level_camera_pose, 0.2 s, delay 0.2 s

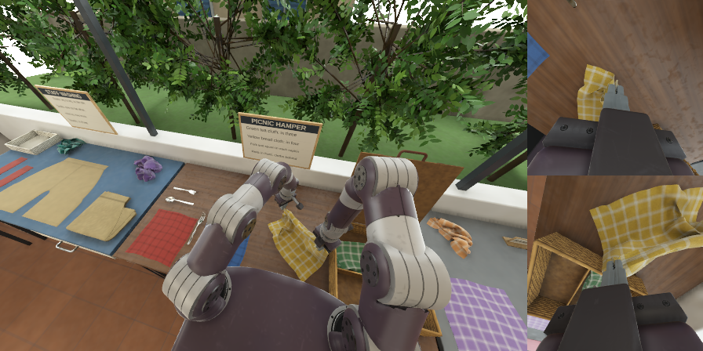R 242 760 274, 0 100 1, -50 0 87, 3. L 102 814 505, -5 100 8, 86 1 50, 2. Base. Head 15 48. Camera 955, 0 75 67, 100 0 0
R560690319500600501450500587003 L526704376495600508586501550002 B500500500 E500500

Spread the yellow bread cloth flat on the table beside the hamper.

R566698322500600501450499587006 L531711380499600503586499550000
